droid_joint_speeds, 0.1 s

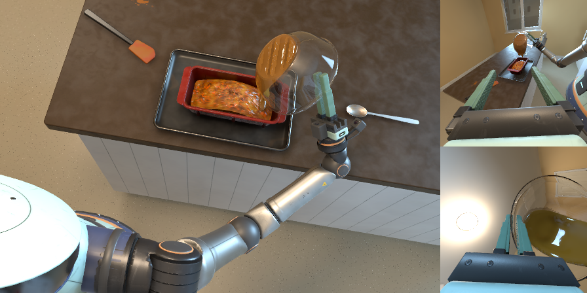R joints 26 24 40 70 -47 73 12, 509 -473 1188, 58 41 71, 50 51 -70, 10. L joints 17 45 31 133 -67 78 -17, 348 201 1234, 44 -88 -16, -90 -44 -3, 80. Torso joints 377. Camera -8 -280 1995, 37 0 -93, 16 -99 6

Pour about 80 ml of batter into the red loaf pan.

[0.03, -0.10, 0.14, -0.22, 0.11, 0.04, 0.01, 1.00, -0.02, -0.02, 0.00, 0.01, -0.01, 0.00, -0.01, 0.00, 0.007]
